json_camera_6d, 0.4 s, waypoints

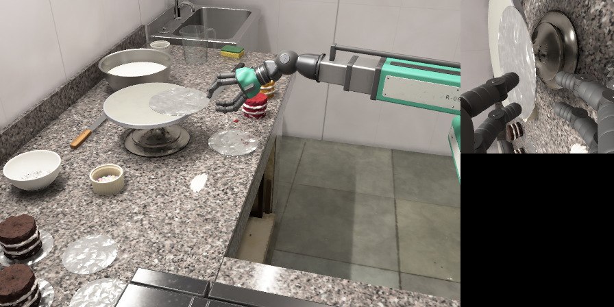R -46 -170 1431, -87 40 28, 49 70 52, 36, tips 19 -26 147, 18 26 147, -18 26 147, -18 -26 147. Camera 1632, 0 -84 -55
{"arm": {"position": [-0.046, -0.170, 1.431], "rotation": [-0.011, -0.590, 0.807, 0.489, 0.701, 0.519], "gripper": 0.036, "thumb": [0.019, -0.026, 0.147], "index": [0.018, 0.026, 0.147], "middle": [-0.018, 0.026, 0.147], "ring": [-0.018, -0.026, 0.147]}}

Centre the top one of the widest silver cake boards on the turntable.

{"arm": {"position": [-0.039, -0.179, 1.424], "rotation": [-0.186, -0.832, 0.523, 0.406, 0.420, 0.812], "gripper": 0.036, "thumb": [0.019, -0.025, 0.146], "index": [0.018, 0.026, 0.147], "middle": [-0.018, 0.026, 0.146], "ring": [-0.018, -0.026, 0.147]}}
